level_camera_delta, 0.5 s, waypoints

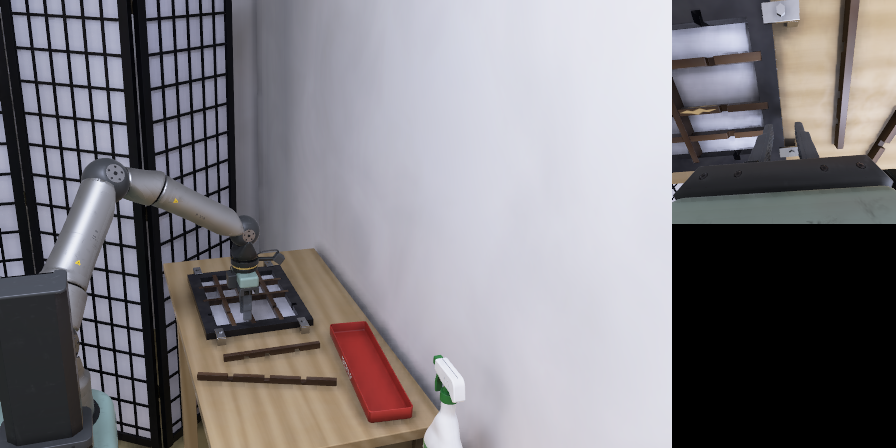R -207 872 1633, 0 100 0, 32 0 -95, 30. Camera 938, 1 36 93, 100 -3 0

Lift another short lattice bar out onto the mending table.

R447513655500500500500
